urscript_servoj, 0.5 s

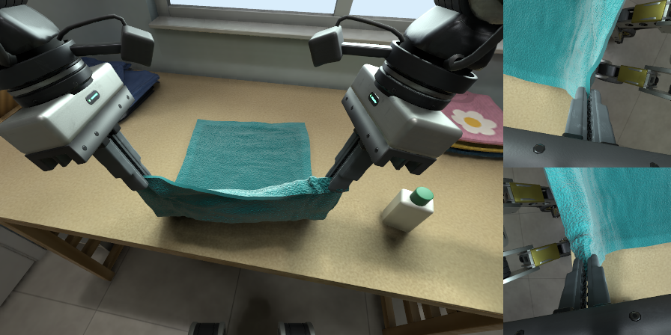R joints 121 50 -104 131 -60 72 -13, 292 -108 178, -9 26 -96, 99 -2 -10, 4. L joints 113 59 -96 131 -62 80 -19, 294 145 178, -10 -26 -96, -99 2 10, 3. Torso joints 341. Base. Head 0 50. Camera 117 0 409, 64 0 -77, 0 -100 0
servoj([2.1089, 0.8771, -1.8172, 2.2806, -1.0427, 1.2535, -0.2242]) # right
rq_move(246) # right
servoj([1.9706, 1.0223, -1.6724, 2.2856, -1.0767, 1.4011, -0.3272]) # left
rq_move(248) # left
set_torso([0.341])
set_base([0.000, 0.000, 0.0000])
set_head([0.0013, 0.8730])

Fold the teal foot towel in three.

servoj([2.0776, 0.8719, -1.8319, 2.2566, -1.0548, 1.2499, -0.2474]) # right
rq_move(250) # right
servoj([1.9381, 1.0079, -1.6879, 2.2517, -1.0917, 1.3966, -0.3597]) # left
set_base([0.000, 0.000, -0.0001])
